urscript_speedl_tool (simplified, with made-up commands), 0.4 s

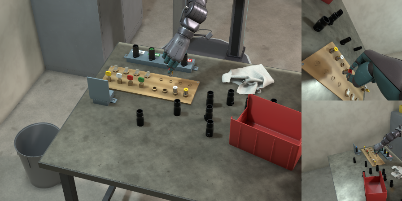R 49 1114 1459, -36 93 11, -32 -1 -95, 0, tips 15 38 121, 16 64 122, 7 32 73, -8 28 66, -17 30 58. Base. Camera 1192, -2 66 75, 100 3 0

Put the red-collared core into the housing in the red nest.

speedl(in_tool([0.004, -0.211, -0.081, 0.00, 0.00, 0.00]), a=5)
rq_move(255)
set_thumb([0.000, 0.000, 0.000])
set_index([0.000, 0.000, 0.000])
set_middle([0.000, 0.001, -0.007])
set_ring([0.000, 0.000, -0.002])
set_little([-0.001, 0.002, -0.001])
set_base([0.000, 0.000, 0.000])
